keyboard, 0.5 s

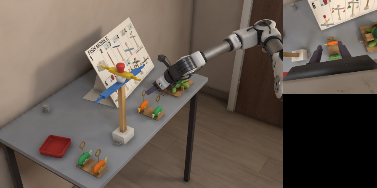R 44 899 1347, -56 73 38, 55 -1 83, 52. Base. Camera 1040, 0 57 82, 100 0 0

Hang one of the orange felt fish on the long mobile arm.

> a3 f6 w8
